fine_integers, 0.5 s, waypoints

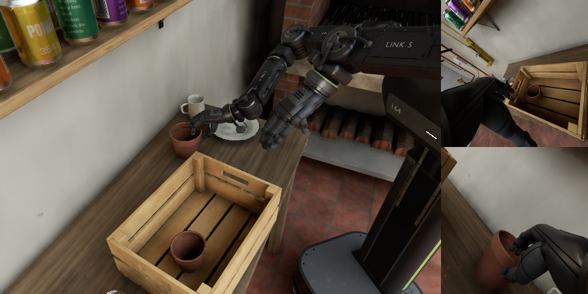R 563 -412 101, 42 -18 -89, 82 -35 46, 30, tips 13 18 104, 18 60 106, 3 60 105, -11 61 102, -23 63 91. L 491 -8 383, 0 0 -100, -100 -3 0, 81, tips 13 10 103, 18 -89 104, 3 -90 105, -11 -90 102, -24 -88 86. Camera 800 451 821, -26 -71 -66, -94 34 0
56303,-41160,10072,22665,15020,3661,3008,1251,1765,10420,1753,6023,10581,328,6043,10523,-1075,6138,10197,-2277,6264,9144,49073,-817,38313,22570,-21847,-69,8060,1265,1031,10331,1774,-8901,10426,333,-8951,10525,-1054,-9009,10210,-2366,-8787,8574

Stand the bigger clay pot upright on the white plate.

56595,-41307,7696,22672,15016,3657,3026,1266,1772,10422,1756,6017,10582,333,6007,10529,-1070,6164,10178,-2335,6274,9140,49053,-810,38321,22568,-21845,-67,8060,1265,1031,10332,1774,-8902,10426,333,-8951,10525,-1054,-9009,10210,-2366,-8787,8574
